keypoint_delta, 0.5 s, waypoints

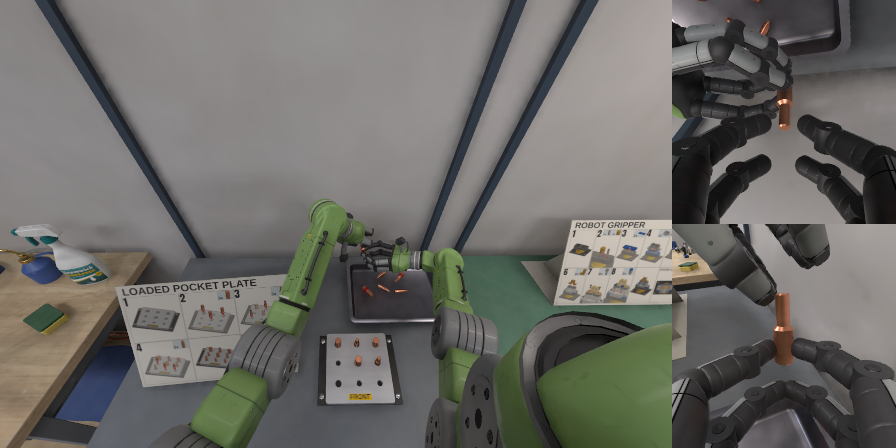R 105 647 531, -91 26 33, 35 0 94, 8, tips 18 -12 146, 18 13 146, -18 6 145, -18 -4 145. L 79 574 540, 40 79 47, -91 26 33, 19, tips 18 17 147, 18 -17 146, -18 -18 147, -18 17 146. Base. Camera 777, 0 68 73, 100 0 0

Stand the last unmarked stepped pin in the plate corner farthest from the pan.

R500500500503500508497499493t500518491i500475488m500475484r500526484 L508517512512496495491502502t500493500i500505500m500506500r500495500 B500500500
